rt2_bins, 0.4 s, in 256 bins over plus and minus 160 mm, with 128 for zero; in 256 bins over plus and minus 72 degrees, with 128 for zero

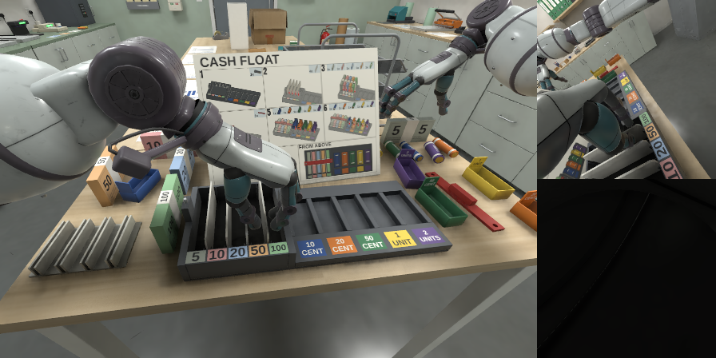R 863 -506 93, 0 4 -100, 1 100 4, 119, tips 21 -31 142, 30 146 143, 6 147 144. L 528 -37 76, 2 -6 -100, 0 100 -6, 13, tips 21 -40 153, 30 -74 155, 6 -74 155. Base. Head -7 39. Camera 267 -10 368, 78 -9 -62, -12 -99 0

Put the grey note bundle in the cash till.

0 129 127 128 128 128 128 0 128 129 129 128 128 128 128 127 128 125 165 158 129 128 128 228 128 127 128 128 128 128 128 128 128 128 128 128 128 128
